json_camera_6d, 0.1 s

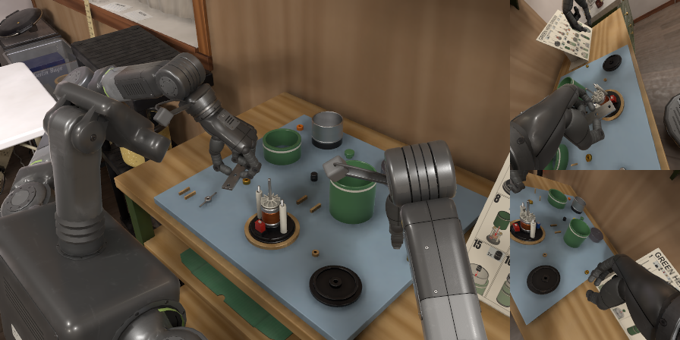R 221 98 797, 5 81 59, 33 -57 75, 14, tips 15 32 124, 24 61 126, 6 61 125, -10 40 66, -21 39 59. L -36 13 1024, 6 81 59, -91 -19 36, 9, tips 18 -30 107, 18 -63 108, 6 -45 63, -11 -43 56, -22 -42 51. Base. Camera 745, -6 -81 -59
{"right": {"position": [0.221, 0.098, 0.797], "rotation": [-0.941, -0.156, 0.299, 0.333, -0.572, 0.749], "gripper": 0.014, "thumb": [0.015, 0.032, 0.124], "index": [0.024, 0.061, 0.126], "middle": [0.006, 0.061, 0.125], "ring": [-0.010, 0.040, 0.066], "little": [-0.021, 0.039, 0.059]}, "left": {"position": [-0.036, 0.013, 1.024], "rotation": [-0.399, 0.558, -0.727, -0.915, -0.189, 0.356], "gripper": 0.009, "thumb": [0.018, -0.030, 0.107], "index": [0.018, -0.063, 0.108], "middle": [0.006, -0.045, 0.063], "ring": [-0.011, -0.043, 0.056], "little": [-0.022, -0.042, 0.051]}, "base": [0.000, 0.000, 0.000]}

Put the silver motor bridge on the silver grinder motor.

{"right": {"position": [0.221, 0.099, 0.797], "rotation": [-0.941, -0.156, 0.299, 0.333, -0.573, 0.749], "gripper": 0.014, "thumb": [0.015, 0.031, 0.124], "index": [0.024, 0.061, 0.126], "middle": [0.006, 0.061, 0.125], "ring": [-0.010, 0.040, 0.067], "little": [-0.021, 0.039, 0.060]}, "left": {"position": [-0.025, 0.006, 1.011], "rotation": [-0.234, 0.583, -0.778, -0.970, -0.090, 0.224], "gripper": 0.000, "thumb": [0.018, -0.037, 0.103], "index": [0.019, -0.054, 0.104], "middle": [0.006, -0.044, 0.063], "ring": [-0.011, -0.043, 0.056], "little": [-0.022, -0.042, 0.051]}, "base": [0.000, 0.000, 0.000]}
